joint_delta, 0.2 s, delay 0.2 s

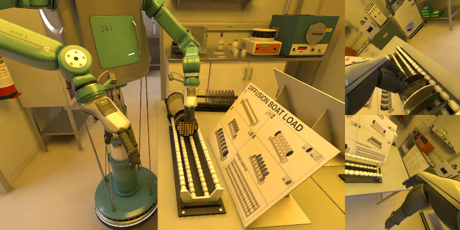R joints 85 56 -113 106 36 -48 78, 487 -274 212, 0 0 -100, 100 0 0, 96, tips 15 -12 123, 21 106 124, 4 106 125. L joints 38 30 -64 94 40 -54 9, 430 81 120, -4 5 -100, -68 73 7, 0, tips 15 -41 124, 21 -53 124, 4 -52 125. Torso joints 518. Base. Camera 818 -456 517, -57 65 -50, 75 66 1

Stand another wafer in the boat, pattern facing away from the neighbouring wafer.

R500500500499500501500500 L522478490475513455498500t500492497i499505498m501504498 B500500500
